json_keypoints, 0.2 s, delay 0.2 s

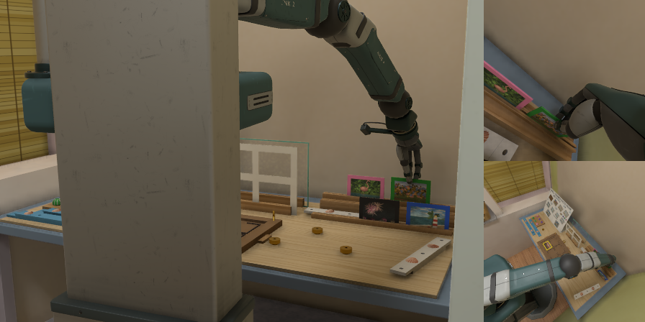R 762 -267 922, -3 -11 -99, 97 -23 0, 0, tips 15 38 124, 21 51 124, 4 53 126. Base. Camera -751 -404 1259, 91 37 -19, 37 -93 -1
{"arm": {"points": [765.2, -254.4, 1041.5, 752.3, -265.2, 922.3, 771.8, -269.7, 922.3], "thumb": [14.9, 38.0, 123.8], "index": [21.1, 51.1, 124.3], "middle": [3.9, 52.9, 125.7]}, "base": [0.0, 0.0, 0.000]}

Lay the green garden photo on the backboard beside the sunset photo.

{"arm": {"points": [746.0, -246.0, 1090.7, 730.6, -255.5, 971.7, 750.1, -260.0, 971.2], "thumb": [16.0, 48.7, 120.4], "index": [20.2, 46.9, 122.5], "middle": [4.7, 47.4, 123.5]}}
